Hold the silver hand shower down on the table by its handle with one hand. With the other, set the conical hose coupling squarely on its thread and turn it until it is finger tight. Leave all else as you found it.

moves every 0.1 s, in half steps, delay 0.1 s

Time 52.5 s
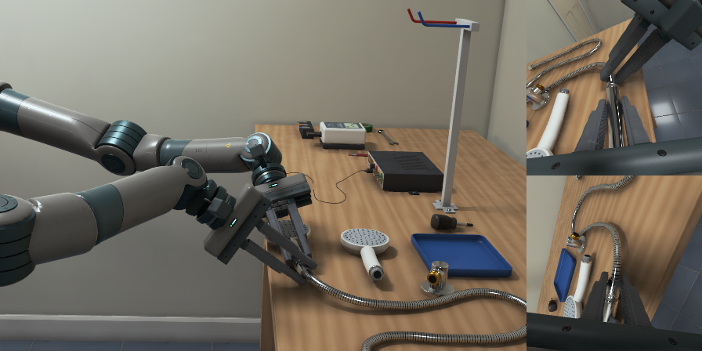C517 R524624525582558501444580480021e417583457 L520625540528550418405527484025e423599630

R499496503488514581500e587442594
R494498502489516593500
R491498503489516593500
R489496504490516586500
R489494504491514577500
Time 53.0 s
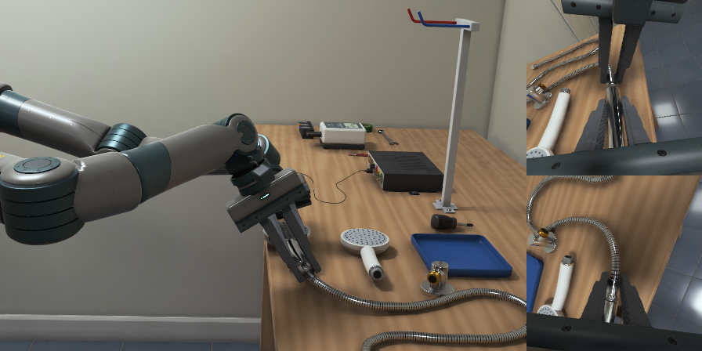C517 R524624525546588492412544480021e430573472 L521625540530550418406528483025e423600630

R489494504493512568500
R487494507492512560500
R487492507493510547500
R487492505496508531512
R489492504498502507500
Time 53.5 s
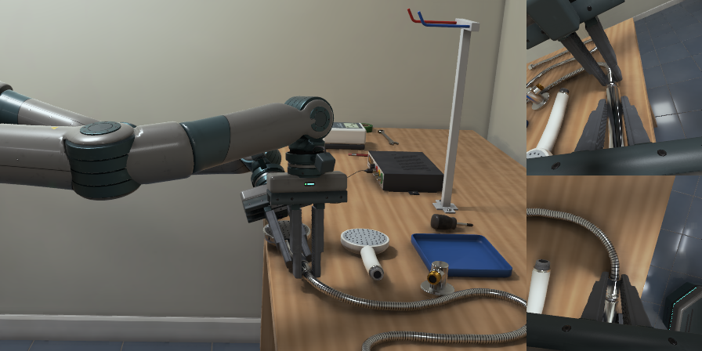C517 R523625525501599484401499486021e444567500 L520625540528550418405528484025e423600630

R491494503503498484500
R494496502504494464500
R498496501508492450500
R501496502508490440500
R501496504510490433500
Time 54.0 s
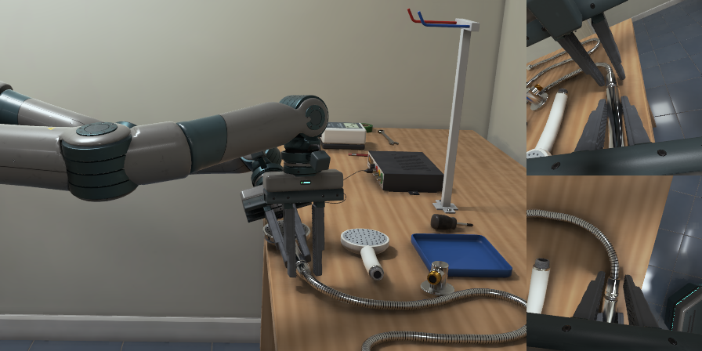C517 R522624525510598485401508485033e441568493 L520625540527551418405527485025e423599630

R502494506512488421500
R504492505515484410500
R503492508516482403500
R501488508515482410500
R498488511514484425500e426554422
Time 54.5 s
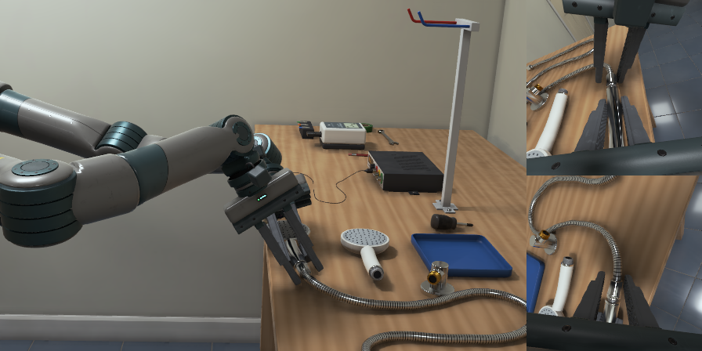C517 R524624524559580493420557480033e426576467 L520625540527550418405527485025e423599630

R498486511510488450500
R497490510505494479467
R498494507498500513500
R501492504494508543500
R501496502490512574500
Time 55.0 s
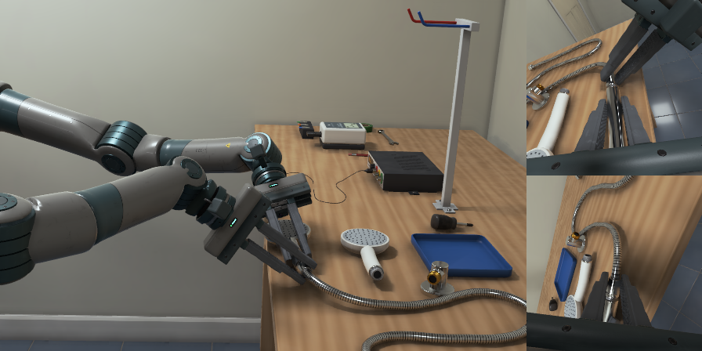C517 R524624525581559501442579480021e417582457 L520625540528550418405527484025e423599630

R496498501488516591500
R492498503489516593500
R489496504489514589500
R489496504490514580500
R489494504491512571500
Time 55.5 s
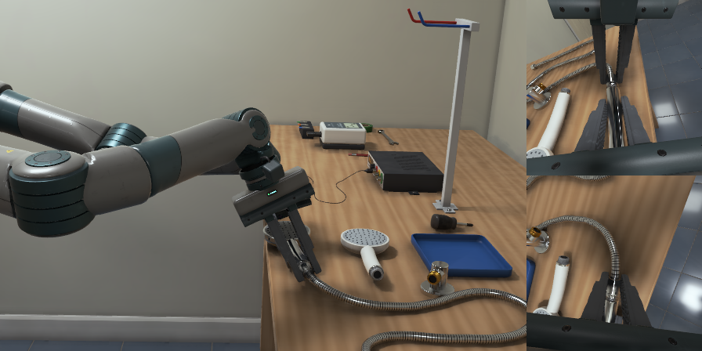C517 R524625525539592490409537481021e433572476 L521625540530550418406528483025e423600630

R489494504491512563500
R487492505493510551500
R487492505496508536500
R487492505497504516512
R491492503501500491500
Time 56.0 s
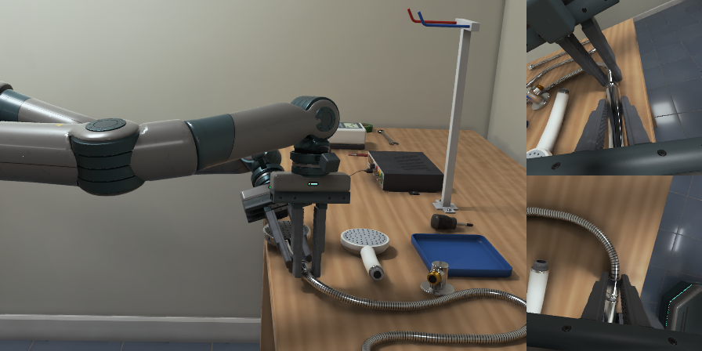C517 R522625525498599484401496487021e445567502 L520625540528550418405528484025e423599630

R494494502504496471500
R498496501507492455500
R501498502509490442500
R499496504511488435500
R502496506512488426500
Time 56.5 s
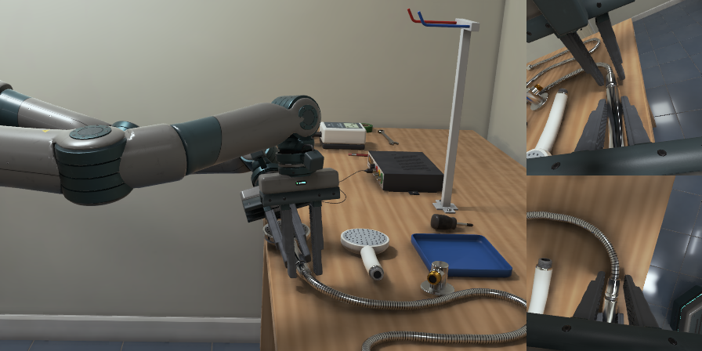C517 R522624525515598485402513485033e440568489 L520625540528551418405527485025e423599630

R504494505514486414500
R505492507515484405500
R501488508516482407500
R498486511513482417500
R496486512511486441500
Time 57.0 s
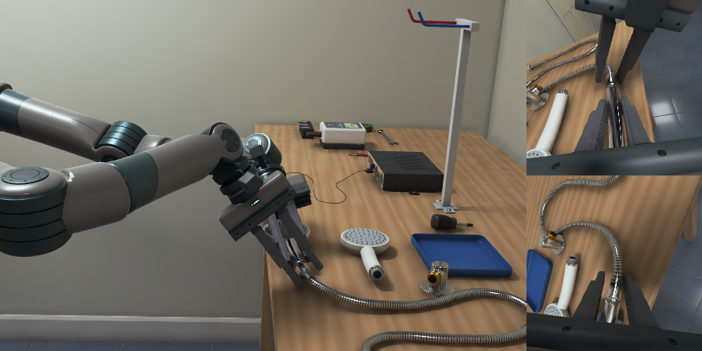C517 R524624524566575495426564480033e424578464 L520625540528551418405527485025e423599630

R497490510506492468467
R500492506501500502500
R501490504497506533500e539468537
R501496502491510565500e570442571
R497498503489514589500
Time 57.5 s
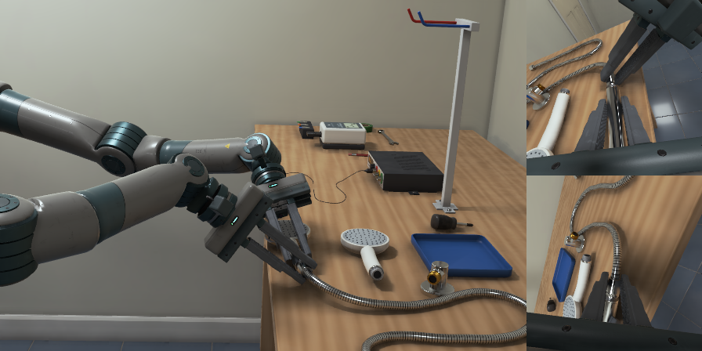C517 R524624525579562500440577479021e418582458 L521625540529549418405528484025e423600631

R494498502487516596500
R491496503488516591500
R489496504490516584500
R487494505491514575500
R487494505492512567500
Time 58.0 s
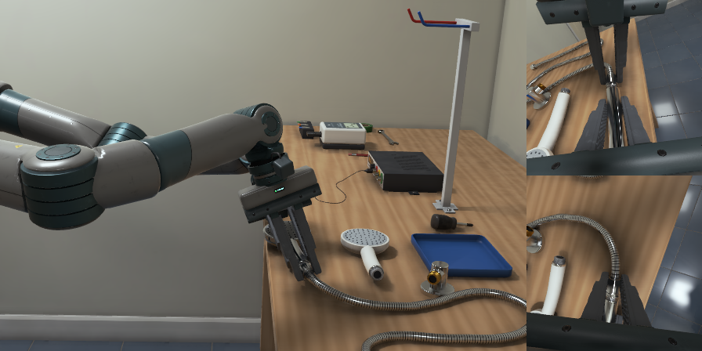C517 R523625525531594489406529482021e435570480 L521625540529550418406528483025e423600630

R487492505494510553500
R487492505495508540500
R489492504496506525500
hold
hold
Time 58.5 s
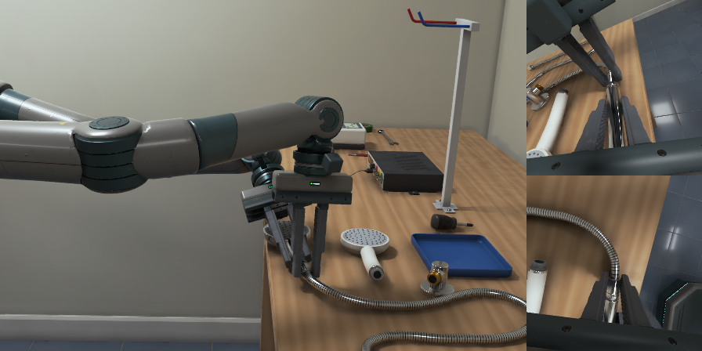C517 R522625525496599484401494487021e445566504 L520625540528550418405527485025e423599630

hold
R495494504
hold
R495494504500500500512
R497494503502498489500
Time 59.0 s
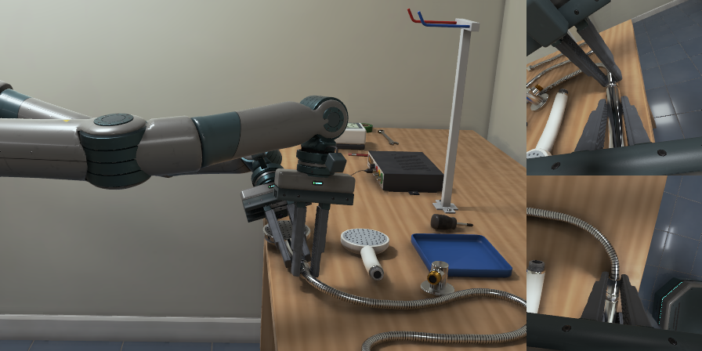C517 R522625525494598483401492488021e446566506 L520625540527550418405527485025e423599630

R496496501503496473500
R497498499507494459500
R497498499508492446500
R499498503509490437500
R501496504511488430500
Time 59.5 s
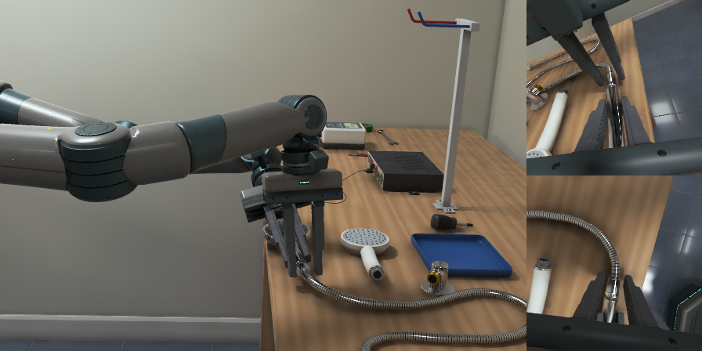C517 R522624525511598485402509485033e441568492 L520625540528551418405527485025e423599630

R504494505514486421500
R504492505514484408500e405552364 Le500492494
R502490506515482405500e403562377
R499490509515482410500e411564400
R496488512513484430500e433556432
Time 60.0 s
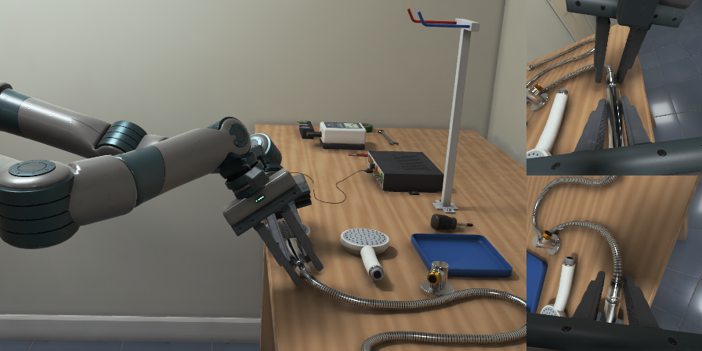C517 R524624524561579493422559480033e425576466 L520625540528550418405527485025e423599630

R498488511509488454500e458534460
R499490509504496486467
R499494504499502520500
R501494502493508551500
R498496501490514578500
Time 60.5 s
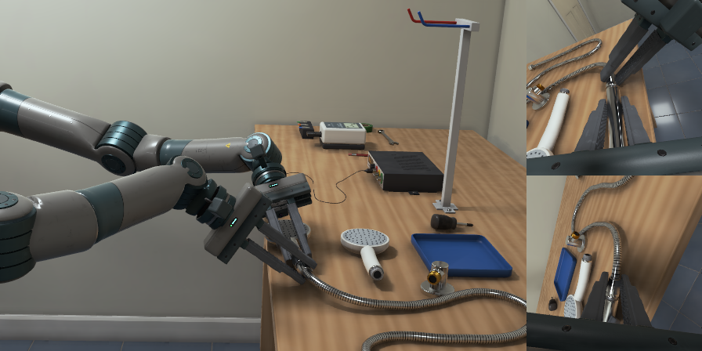C517 R524624525580560501442579479021e417581457 L521625540528550418405527484025e423599630

R494498502489516593500
R492498503489516593500
R489496504489514587500
R489496504490514578500
R489494504491512569500
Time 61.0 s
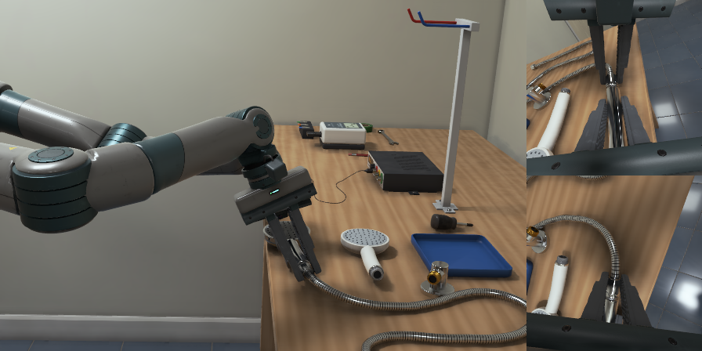C517 R524625525537593490408534482021e434571477 L521625540530550418406528483025e423600630

R489494504492512562500
R487492505494510549500
R487492505495506534500
R489492504497502510512
R491492503502498487500
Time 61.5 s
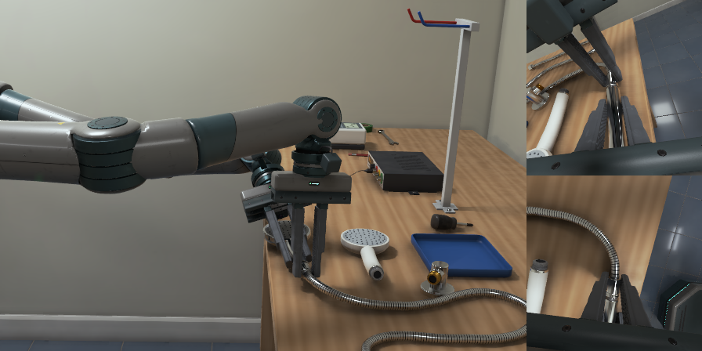C517 R522625525497599484401495487021e445566503 L520625540528550418405528484025e423600630

R494494502505496466500
R498496501508492450500
R501498502510490439500
R501496504512488432500
R501496504513488423500
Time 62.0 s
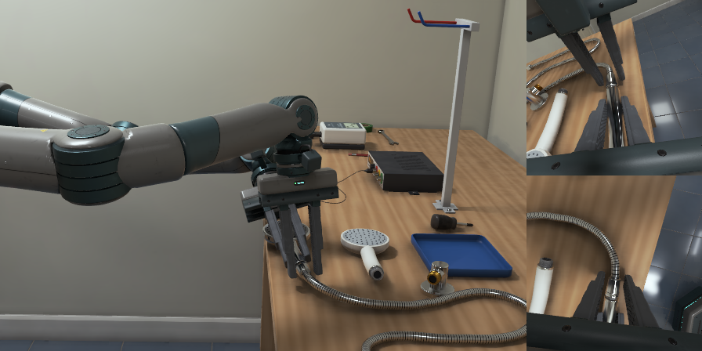C517 R522624525517597486402515484033e439568488 L520625540527551418405527485025e423599630

R504494505513486412500
R503492508515484405500
R501488510514482408500
R498486511513482423500
R496486512508486446500
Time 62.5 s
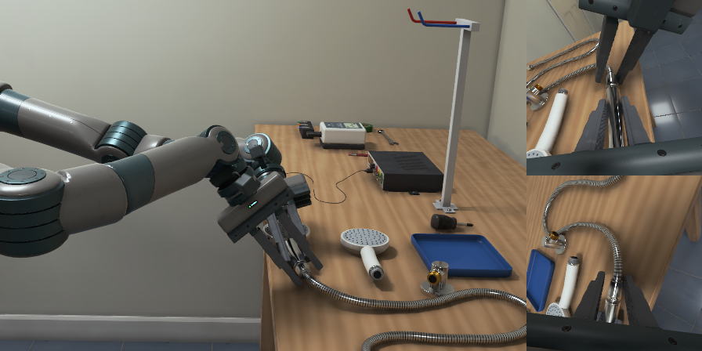C517 R524624525568573495427566480033e423578463 L520625540528550418405527485025e423599630

R497488510506492475467
R499492504499500509500
R501494502495508540500
R501496502489514572500
R496498501488516591500
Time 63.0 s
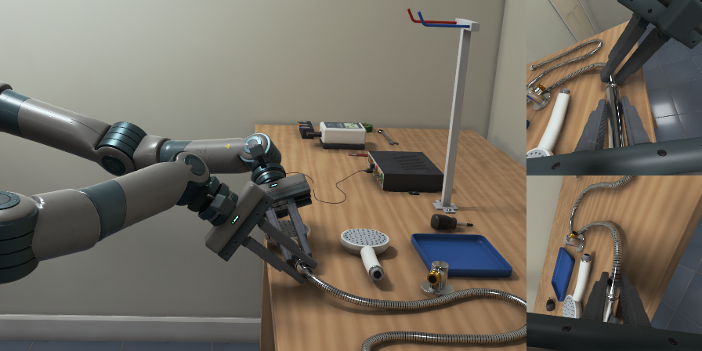C517 R524624525578563500439576479021e419581459 L521625540529549418405528483025e423600631

R492498503487516596500
R491498503489514589500
R489496504490514580500
R489494504491514571500
R489494504491512565500
